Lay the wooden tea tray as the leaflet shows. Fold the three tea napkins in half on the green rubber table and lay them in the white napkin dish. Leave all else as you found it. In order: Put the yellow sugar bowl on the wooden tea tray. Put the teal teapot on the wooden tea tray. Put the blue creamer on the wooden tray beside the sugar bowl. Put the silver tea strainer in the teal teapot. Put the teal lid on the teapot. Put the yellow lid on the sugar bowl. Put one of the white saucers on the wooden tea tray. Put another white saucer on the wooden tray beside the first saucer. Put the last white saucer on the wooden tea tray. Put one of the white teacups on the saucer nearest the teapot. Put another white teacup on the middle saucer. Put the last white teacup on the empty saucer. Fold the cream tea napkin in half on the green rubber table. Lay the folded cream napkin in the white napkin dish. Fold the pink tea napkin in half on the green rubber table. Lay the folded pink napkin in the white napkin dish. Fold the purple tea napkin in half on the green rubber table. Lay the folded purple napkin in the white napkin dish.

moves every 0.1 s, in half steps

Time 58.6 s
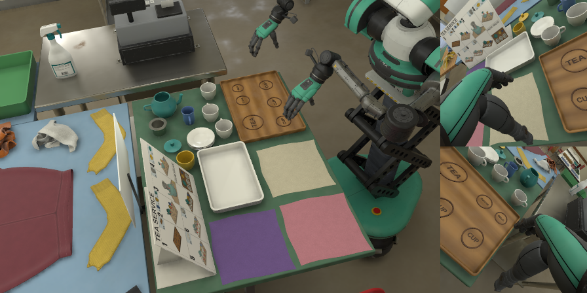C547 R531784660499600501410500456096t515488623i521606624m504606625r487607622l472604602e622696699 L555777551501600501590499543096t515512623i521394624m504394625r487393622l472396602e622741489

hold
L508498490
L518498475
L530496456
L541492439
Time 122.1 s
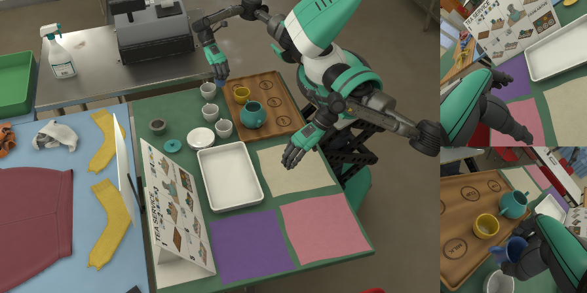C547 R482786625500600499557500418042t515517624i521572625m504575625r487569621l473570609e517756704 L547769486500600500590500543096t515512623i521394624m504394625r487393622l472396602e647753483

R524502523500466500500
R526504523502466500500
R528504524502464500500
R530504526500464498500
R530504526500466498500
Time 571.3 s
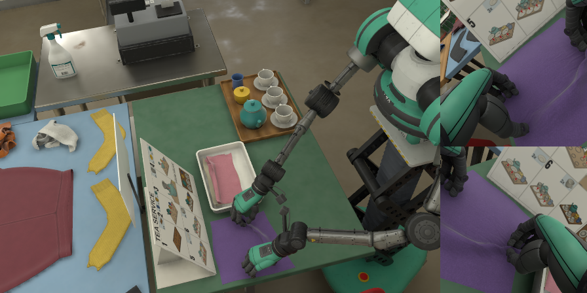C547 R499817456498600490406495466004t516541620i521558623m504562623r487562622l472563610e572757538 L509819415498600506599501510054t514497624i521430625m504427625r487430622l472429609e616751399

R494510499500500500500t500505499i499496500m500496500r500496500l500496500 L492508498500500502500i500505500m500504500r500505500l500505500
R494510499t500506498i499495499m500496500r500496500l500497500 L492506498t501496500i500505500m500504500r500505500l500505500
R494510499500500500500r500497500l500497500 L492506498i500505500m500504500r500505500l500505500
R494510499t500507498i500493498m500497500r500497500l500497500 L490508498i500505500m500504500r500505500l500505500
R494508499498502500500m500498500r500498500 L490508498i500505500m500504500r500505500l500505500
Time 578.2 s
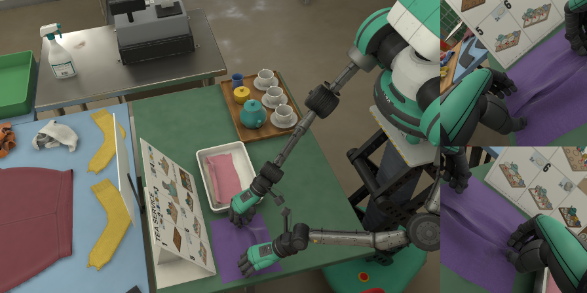C547 R497817454496599489406492466005t516539622i521560625m504558624r487558622l471561611e572756536 L506818415487599504599512511050t515486625i521421625m504421625r487420622l472419609e617752400

R507506504t499471501i500516500m499521500r501513499 L504504501t500499499
R509508504500500500500t498474500i500508500m500510500r500509499l501508499 L510504502
R511510505t498476500m500502500 L512502501
R511508505t498479500m500498501 L512502501t500501501
R511508505t499488501i500499500m500500501r500499500l500499500 L512504503t499503501
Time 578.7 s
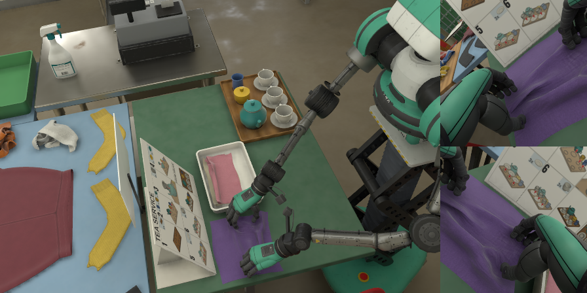C547 R498817455495599488406491467053t515512623i521580625m504581625r488579621l472582609e572758538 L508818415487599504599512511046t515482623i521421625m504421625r487420622l472419609e619753399

R511508507500500502500t500506501i500495500m500499500r500496500l500496500 L512504503
R511508507t501518499i500491499m500497499 L514504503t500506501
R511508507t501521498i500490499m500496499 L514504501t500507501
R507506504t499499500i500504500m500499500r500504500l501503500 L514506501t500508501
R504504501500500502500t498492501m500501501r500504500 L512506501t500508501
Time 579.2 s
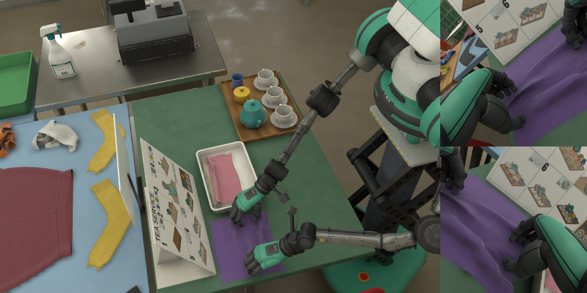C547 R500817456494599488406491467034t516526623i521571625m504578625r488576621l472579609e574759540 L511818415487599504599513511045t515481624i521421625m504421625r487420622l472419609e622753398

R504502501t498486502 L512506503t500509501
R507504504t498486501m500501500l500501500 L514506503
R509506504502500502500t499487501 L516506502t501510501
R511506505t499487500 L518506502t501511500
R513506505t499487500 L516506504t501511500
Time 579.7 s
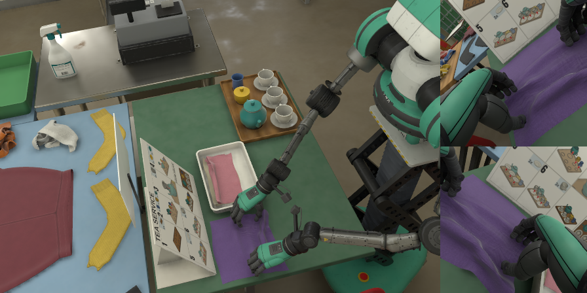C547 R501816456492599488406489466047t515517624i521579625m504579625r488580621l473581609e574761542 L514818416487599504599512511047t515483625i521421625m504421625r487420622l472419609e625753396

R513506505500500500500t499488500 L514508503t501511500
R511506505t499489500 L514506501
L516506502
Lt500510500
hold
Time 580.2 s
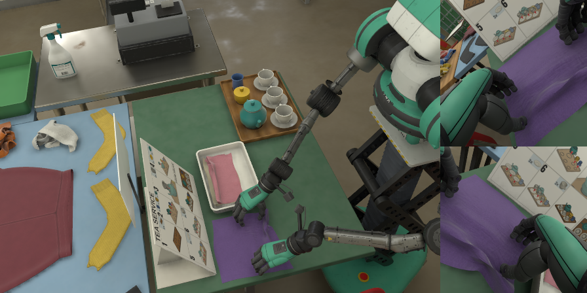C547 R503816457492599488406489466051t515513624i521579625m504579625r488580621l473581609e575762543 L517818416487599504599512511050t516485624i521421625m504421625r487420622l472419609e627753396

hold
Rt498492500
Rt499503500i500495500m500495500r500495500l500496500 L504506501t499498500i500505500m500505500r500505500l500504500
R502504500t500504500 L504502501t499496500
R502502500t500505500i500495500m500495500r500495500l500496500 L502498500t500496500m500505500r500505500l501504500
R498498500t500505500i500496500m500496500r500496500l500496500 L496494499t500496500i500504500m500505500r500504500l501504500
R496496499t500505500m500497500l500496500 L490492498500500500500t500496500m500503500r500503500
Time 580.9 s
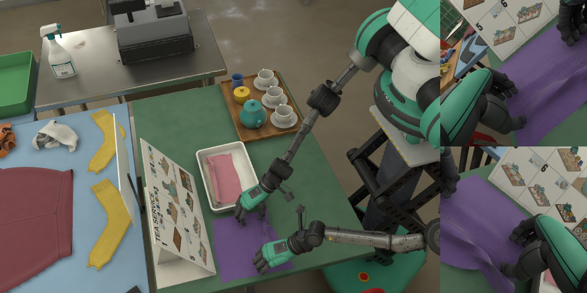C547 R503816457493599488406489466044t515515624i521574625m504574625r488575621l473577609e575762543 L517817416487599504599512511042t515483624i521426625m504426625r487425622l472423609e627752395

R494494499500500500500t500504500 L486496497501502496500t500496500
R496494499502500498500t500504500 L486498499501502494500t500499500r500503500l500503500
R496498499503498497500t500505500i500497500m500498500r500494500l500494500 L486498499501502496500t500492499i500504500m500503500r500501500l500501500
R494500499503498497500t500501500i500499500m500499500r500499500l500500499 L486500497499502496500t500498500i500501500m500501500
R494500499503498497500t500504500i500497500m500499500r500501500l500501500 L484500496499502494500t500491498i500504499m500502499r500499500
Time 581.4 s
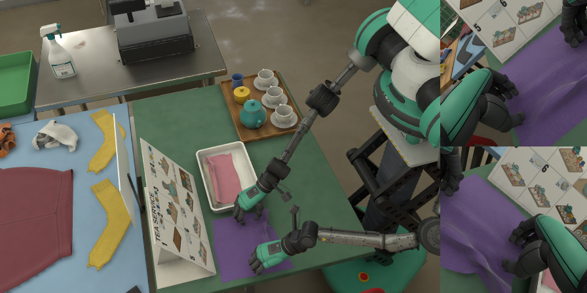C547 R502816457495599490407491465033t515522624i521570625m504571625r488569621l472571609e574760542 L514817415491600505599508509030t515476624i521431625m504430625r487429622l473427609e623752396

R494500499503498497500t499500500i500501500m500501500r500503500 L486502499501502494500t500502500i500498500m500499500
R494502499505498497500 L486500497501500494500
R494502499505498497500t500499500 L484500496499500496500
R496502499503498497500 L486500499499502496500t500502501
R496504499 L488502497501502496500
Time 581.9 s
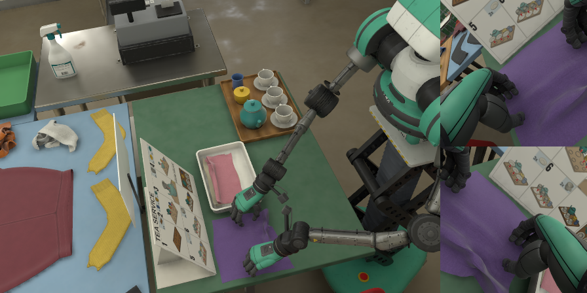C547 R500816456498600493407495464034t515523624i521571625m504571625r488572621l472574609e572758539 L510817415496600505600503508033t515477624i521429625m504429625r487428622l473427609e617751399

R498506500 L492506498501502496500
R500506500 L494508499
R500506500 L498508500
R502506500 L500506500
hold
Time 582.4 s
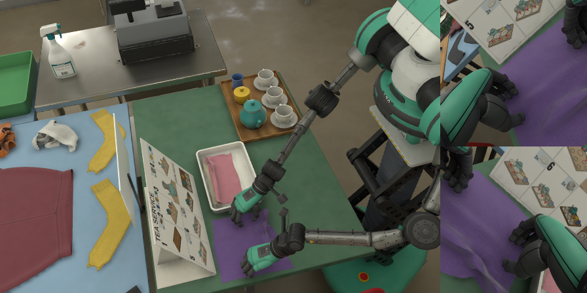C547 R500817456498600493407496463034t515523624i521571625m504571625r488572621l472574609e572757538 L508819415498600506600501507033t515477624i521429625m504429625r487428622l473427609e615751400

hold
hold
R500506502
L500506500
R500508500t501499501
hold
L500508498
hold
Rt502498500
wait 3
L502508500
hold
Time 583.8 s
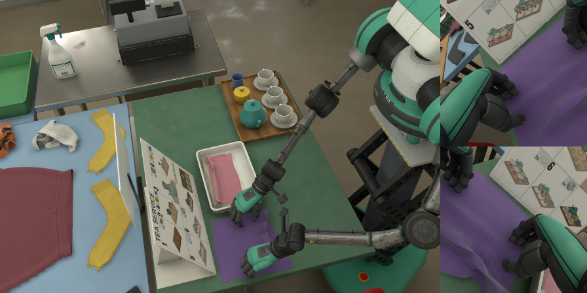C547 R500817456498600493407496463034t515522624i521571625m504571625r488572621l472574609e572757538 L508819415499600506600501507033t515478624i521429625m504429625r487428622l473427609e615751400

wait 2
R500508502502500498500t502498500 L500508500500500498500
R500508502503500497500 L500508498501500496500
R500508500501500496500t502498501
L500508500
Lm500499501
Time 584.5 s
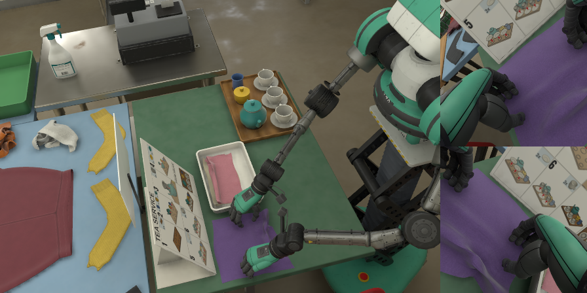C547 R500817456500600494407498463033t515523624i521571625m504571625r488572621l472574609e572757537 L508819415500600506600499507034t515478624i521429625m504429625r487428622l473427609e614751400

hold
Rt501497500
R500510500
Lm500498501
hold
Rm499501501
Lt501500499
Lm500497501
R500508500t500503500i500495500m500496500r500495500l500495500 Lt500495500i500504500m500504501r500505500l500504500
R498508500t500504500 L498508500t500496500
R496510499i500495500m500495500r500495500 L496510499i500504500r500505500l500504500
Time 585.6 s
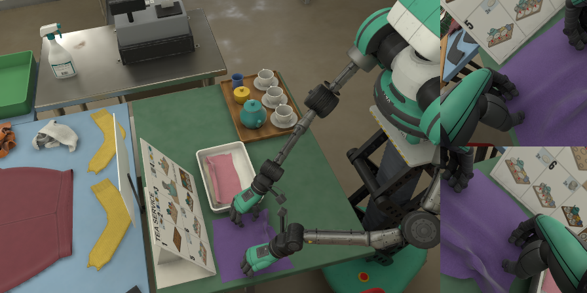C547 R500817456500600494407498463032t515521624i521567625m504569625r488568621l472570609e572756537 L508819415499600506600500507027t515475624i521432625m504432625r487432622l473430609e614751401

R494510499t500502500i500495500m500495500r500495500l500495500 L496510499t500496500i500504500m500505500r500505500l500505500
R492508498t500501500i500495500m500495500r500495500l500495500 L496510499i500504500m500505500r500505500l500505500
R492508498i500495500m500495500r500495500l500494500 L494510499i500504500m500505500r500505500l500505500
R492508498i500495500m500495500r500495500l500494500 L494510499t499500500i500505500m500505500r500505500l500505500
R492508498i500495500m500495500r500495500l500494500 L494510499t500499500i500504500m500505500r500505500l500506500
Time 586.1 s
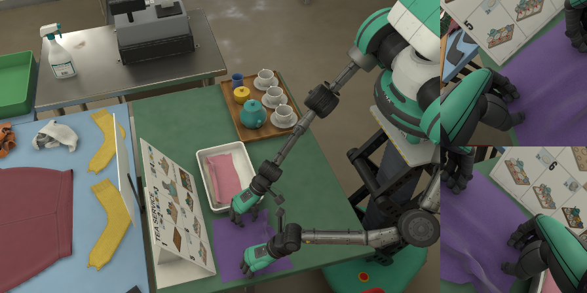C547 R498817455501600494407498463029t514517625i521560626m504563625r488561622l472562610e571755535 L506819415500600506600500507024t515477625i521438625m504438625r487439622l473437609e612751402

R490508498i500495500m500495500r500495500l500494500 L494510499498500498500i500505500m500505500r500505500l500506500
R490508498500500498500i500494500m500495500r500495500l500494500 L494510499i500505500m500505500r500505500l500506500
R492508498i500494500m500495500r500495500l501494500 L492510498i500505500m500505500r500505500l500506500
R492508498i500494499m500495500r500495500l501494500 L492510498i500505500m500505500r500505500l500506500
R494508499i500494499m500496500r500495500l501494500 Li500505500m500505500r500505500l500506500
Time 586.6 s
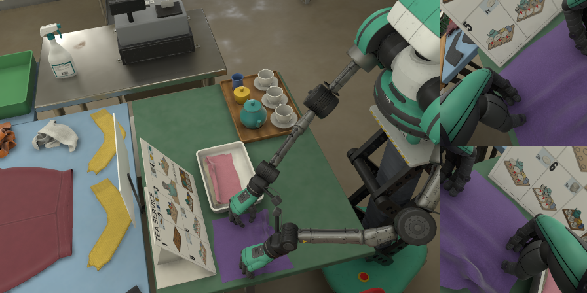C547 R496817455501600494407499463020t514519625i521551625m504555625r488553622l473553610e570753533 L505819414501600505600499507021t515481625i521445626m504444625r487447622l472446610e610750403

Ri500495499m500496501r500495500 L498508500i500505500m500505500r500506500l500506500
Rm500496500r500495500 Li500505499m500505500r500505500
R500510502m500495500 L500508498i500506499m500499500
Rt501514498i500497499m501499499 Lt500490498i500503499m500501499
Rt502523495i499493497m501497498l500499500 L504508499t501481496i499506498m500503499
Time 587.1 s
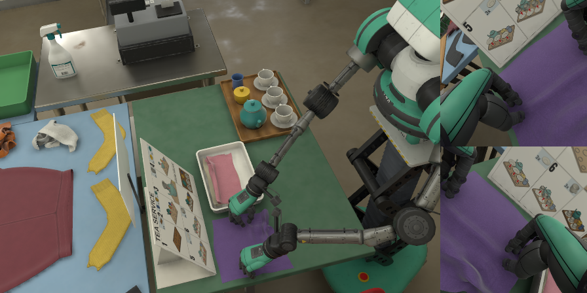C547 R496817454501600494407499463008t515527624i521546624m504552625r488547622l473550610e570753532 L504819414501600505600499507009t515474625i521452625m504447625r487453622l472451610e610750403

R503508503t503529492i499489495m501494497 Lt502473492i499509496m500506498
Ri499490495 Lt502477493i499509496m501507498
R500506502m500495499 Lt502483494i499510496m501506498
Rt502514495m500496499
R500500500i499489495 L500500500t503484494i498512495m500504499
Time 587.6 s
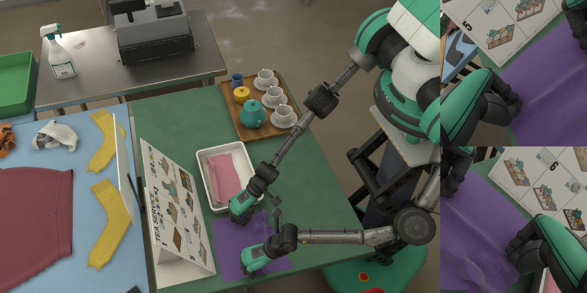C547 R496817454501600494407499463000t513539621i519546624m504547623r488547622l473549610e570753532 L504819414501600505600499507000t515460622i521453625m505453623r487453622l472451610e610750403

Rt504514495m500496499 Lm500504499
Lt503483494m500505499
Rt504514495
Rt504515495m501496499 Li495508496
Lt503483493m500505498
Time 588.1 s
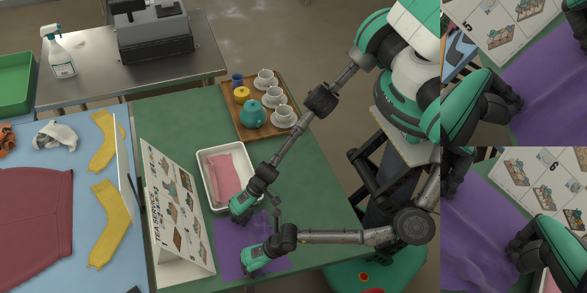C547 R496817454501600494407499463000t513540622i521546624m504546624r488547622l473549610e570753532 L504819414501600505600499507000t514459622i523455624m504454624r487453622l472451610e610750403

R500500500t503511496i499493497m500500499r500503500l499503500 L500498500t503488495i496505498m500501499r500497500l499497500
R500496500t502499500i500507501m499512502r500508500l498511501 L500496500t502501499i499493501m500488502r500492500l499488501
R498492500t502488502i501521503m499518503r499517500l499519500e492494508 L498492498t502513502i501482502m499478503r499482500l499480501
R498486500t501484502i501519501m499519501r500521501l500518500e488492509 L498486500t502516502i501482501m499483501r499479501l501481500
R500486500i500513500m500513500r500514500l501511499e489494512 L500486500t501514502i500482500m500488499r501486500
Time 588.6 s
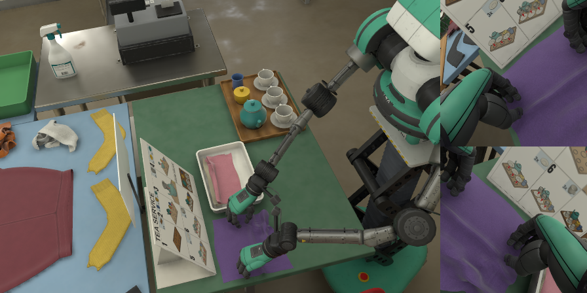C547 R496815454501600494407499463021t515528624i521564626m503564626r487566622l472567610e569752533 L504817414501600505600499507019t515471624i522439626m503435626r486434622l472432610e610750403

R504488501500500502500t500493501i500508499m501507499r501508500l501507499e493496513 L502488500500500502500m501494499r501493500l501494499
R505490503499500504500e494500517 L506490501
R509494506497500503500r500501500e497504524 L510492502501500504500m500498500
R513498507497500503500i500501500m500501500 L514498501501500506500
R513496507499500504500 L516496502501500506500
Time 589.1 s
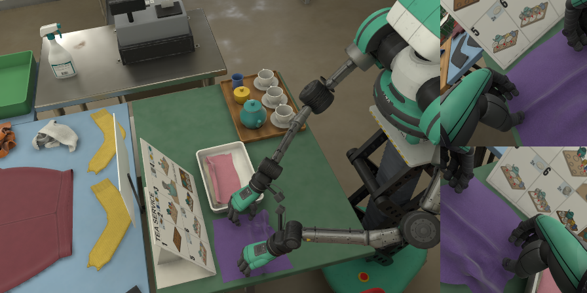C547 R498813455498600493407495463030t515524625i521569625m504569625r488570622l472572609e567753539 L506815414497600505600502507029t515476624i521431626m504431625r487430622l472428610e613750400

R515496506499500506500 L516498502501500504500
R515498506497500505500 L514498501501500506500
R513498507497500503500 L514498501
R513500507497500503500 L514498503501500504500
R509504504 L510504500
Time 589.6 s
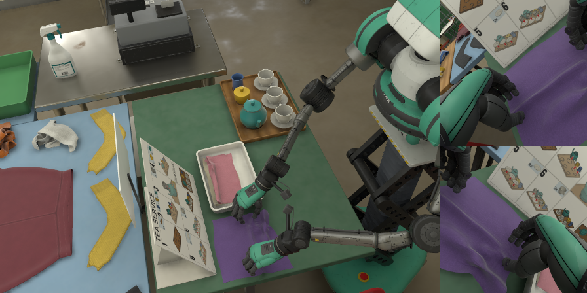C547 R501813457494599490407490463030t515524625i521569625m504569625r487570622l472572609e569756544 L510815415493600506600507507030t515476624i521431626m504431625r487430622l472428610e619751398

R503508503500500502500 L504510501500500502500
R502512500 L500512500
R500514500 L502514500
R500512500 L502512500
R500508500 L500508500
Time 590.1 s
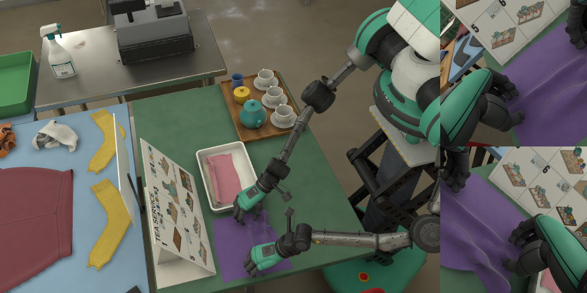C547 R501816457493599490408490463030t515524625i521569625m504569625r487570622l472572609e570757544 L510818415492600506599507507030t515476624i521431626m504431625r487430622l472428610e619752398

L500504500
hold
R500502500
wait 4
L500498500
hold
Rt501500500
hold
hold
hold
L500502500
L500504500
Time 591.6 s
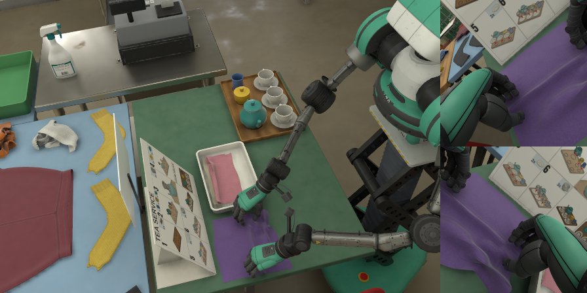C547 R502816457493599491408490463030t515524624i521569625m504569625r487570622l472572609e570757544 L510818415492600506599508507029t515476624i521431626m504431625r487430622l472428610e619752398

R500504500 L500504500
L500506500
R496504499 L496506499
R492504498 L492504498
R490504498 L490504498t501500500
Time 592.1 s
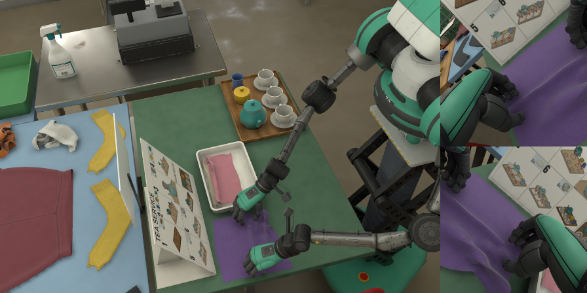C547 R501816457493599491408490463032t515522625i521569625m504569625r487570622l472572609e570757543 L509818415492600506599507507032t515478624i521431626m504431625r487430622l472428610e618752399

R491504496 L490506498
R489504495 L490506500t500497500
R488504497t501504499 L490504500t500495500
R488504497t501505499 L488504497t500493500
R488504497t501505499 L488504497t500492499
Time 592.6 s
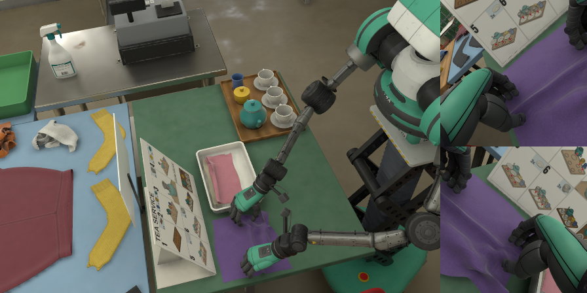C547 R499816456493599491408490463033t516522624i521569625m504569625r487570622l472572609e570756541 L507818414492600506599507507033t515479625i521431626m504431625r487430622l472428610e616752400

R488502497t500504499 L490504498t500492499
R490502498t500506499i500497499m500499499r500495500l500494500 L490504498
R491502496t500508499i500495499m500498500r500494500 L490502498t500495499
R493502496t500510498i500494499m500497499 L492502500
Rm500498500 L494502501
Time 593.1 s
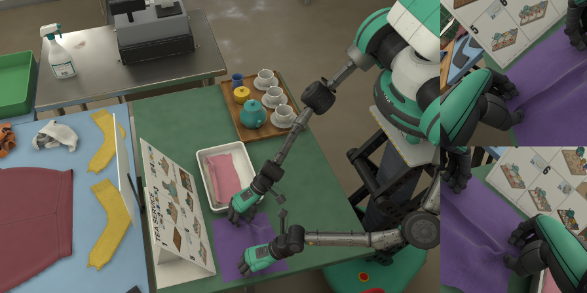C547 R497817455493599491408490463020t516531623i521564624m504567625r488564622l472566609e569755539 L505818414492600506599507507027t515474624i521431626m504431625r487430622l472428610e614752401

R498502500t500503500m500498500r500498500l500498500 L498502500
Rt499498501i500500501r500498500l500497500 Lt501498500
Rt499496501r500498500 Lt501499500
Rt499497501m500499500r500497500l500497500
Rm500499500 Lt501500500
Rt500497501 Lt500501500
Rr500499500
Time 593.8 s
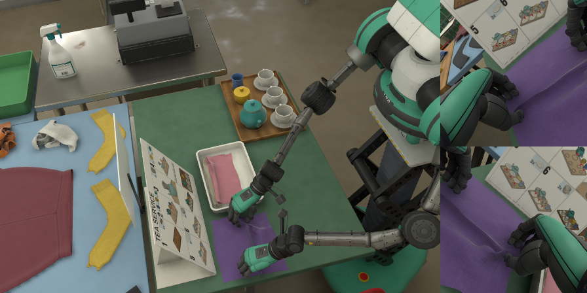C547 R496817455493599490408490463018t516532623i521564625m504565625r488560622l472562609e569755539 L505818414492600506599507507027t515473624i521431626m504431625r487430622l472428610e614752401

R500504500501500496500m500499500r500499500l500499500 L498504500501500496500t500501500
R498506500504500493500 L498506500499500494500t500502500
R498506500504498493500 L498506500500500492500
R500506500503498495500t499497501 L498506500502500492500
R500506500503500497500 L500506500501500496500t500502501
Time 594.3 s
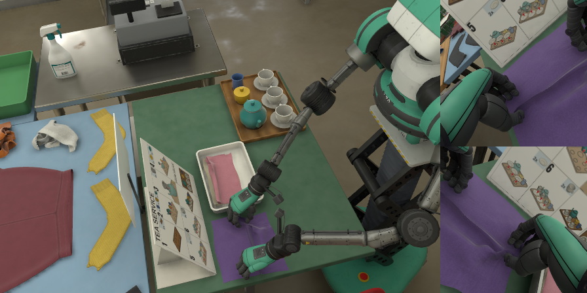C547 R496817455498600492408495462017t516532623i521564625m504564625r488559622l472561609e568753537 L505819414497600506600502507028t515474624i521431626m504431625r487430622l472428610e612751402

Lt500502501
hold
Lt500503500
hold
Lt500504501
Rr500499500 Lt500504501
L502506500
hold
Lt500505501
R500508500t499500500i500498499m500499500 L500508500t500499500i500506499m500504500r500505500l500504500
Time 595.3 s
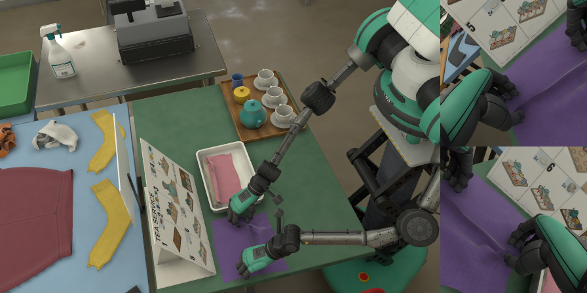C547 R496817455498600493407496463017t516532623i521564625m504564625r488558622l472561609e568753536 L504819414498600506600502507028t515474624i521431626m504431625r487430622l472428610e612751402

R498508500t500506499i500495499m500497500 L498508502t500497500m500505500r500506500l500505500
R496506499500500502500t501513496i500492498m500496499 L496508501t500496500i500506500m500505500r500506500
R494506499t501517495i500491498m500495499l500499500 L494508499t500495500i500504500m500505500r500506500l501506500
R492506498497500503500m500494498r500499500l500498500 L494508499500500502500t500499500i500504500m500505500r500506500l501506500
R494506499497500505500i499495498m500495499 L492508498499500504500i500505500m500505500r500506500l500506500
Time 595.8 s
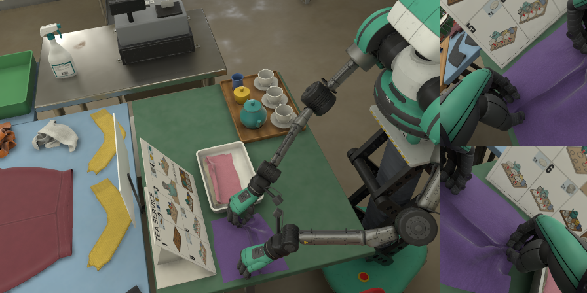C547 R495817455497600492407494463001t516542621i521557624m504560624r488557621l472560609e568752536 L504818414498600506600502507023t515477625i521439625m504438625r487439622l473436610e611751403

R494506499499500506500t501508497i499494498m500496499r500499500l500498500 L492508498499500504500t500498499i500505500m500505500r500506499l500506500
R492506498499502504500r500499500 L492508498501500506500i500505500m500505500r500506499l500506500
R492506498499502504500t501508497i500493498m500498500r500499500l501498500 L492506498500500508500i500505500m500505500r500506500l500506500
R494508499t501509497m500498500r500499500 L492508498i500505500m500505500r500505500l500506499
Ri500492498m500497500r500499500l500498500 L492508500499500506500i500505500m500506500r500505500l500506499
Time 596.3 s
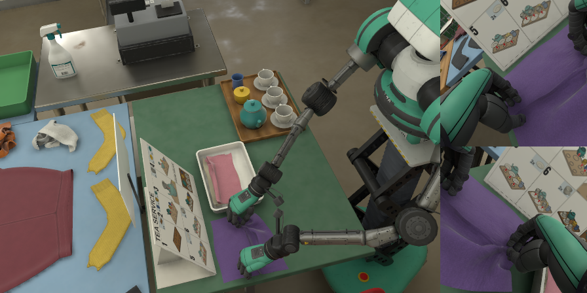C547 R495817455492599491408489463000t516542621i521557624m504557623r488555621l473557609e569753536 L502818414493600505600506507019t515481625i521447626m504446626r487449622l472446609e611751403

R496506499t501510497 L494506501i500506500m500506500r500505500l500506500
Ri499491497r500499500 Li500506499m500506500
Rt501511496i499491497m500497499r500498500l500498500 Lt501488499i500504499m500502499
Ri499490496m500497499 Lt501494500i500501500m500502500
Rt501512496 Lt501489498i500502499m501502499
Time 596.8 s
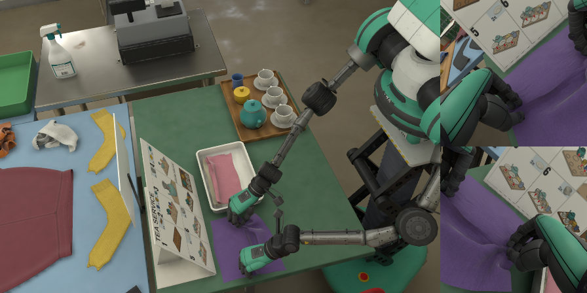C547 R494817454492599491408489463000t516542622i521557625m504556624r488553621l472555609e569753536 L502818414492600505599508507009t515476625i521452625m504452625r487453622l472451610e611751403

Lt501484496i499507497m501505498
Lt502476494i499510496m501506497
Ri500489496m500496499r500499500 Lt502478494
Rl500499500
Lt502480494
Rt501513495
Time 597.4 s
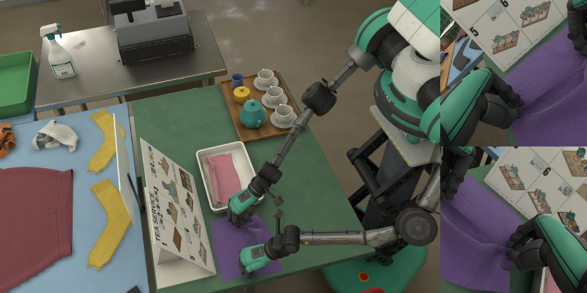C547 R494817454492599491408489463000t516542622i522557625m504555624r488552621l472554609e569753536 L502819414492600505599508507000t515468624i524456624m505456624r487453622l472451610e611752403

R498506502 Li496507497
R498504502t501512495 L497498497
R496498501r500499500 L498494498t502482494
R496492499 L498488500
R498486500 L498484500
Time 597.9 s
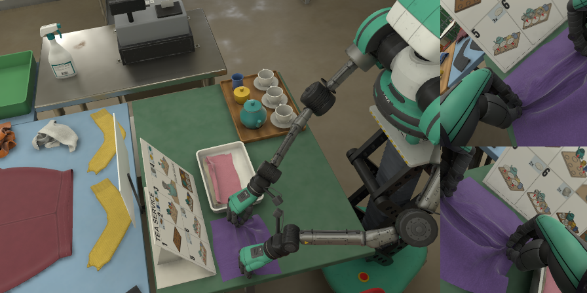C547 R494816454493599491408490463000t516542622i522556625m504555625r488551621l472553609e568753536 L501817414492600505599508507000t513467624i520455624m505455624r487453622l472451610e611751403

R502482500i499490497 L500480498
R502478500 L502478500
R500476500l500499500 L502476502
R500474500t501513495m501496498 L500474500
R500474500i499490496 L500474500
